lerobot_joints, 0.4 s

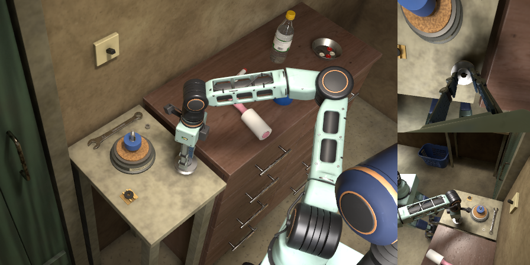R joints -104 -68 -98 113 -72 75 -156, 447 -158 931, -1 1 -100, 15 -99 -1, 35. Torso joints 388. Camera 82 629 2141, 25 -58 -78, -86 -51 10
{"j1.pos": -104.2, "j2.pos": -68.3, "j3.pos": -98.0, "j4.pos": 112.6, "j5.pos": -71.8, "j6.pos": 74.9, "j7.pos": -156.1, "grip.pos": 25, "t1.pos": 388.4}

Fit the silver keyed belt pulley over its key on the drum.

{"j1.pos": -109.4, "j2.pos": -63.6, "j3.pos": -97.3, "j4.pos": 107.5, "j5.pos": -65.9, "j6.pos": 76.0, "j7.pos": -129.8, "grip.pos": 16, "t1.pos": 389.2}
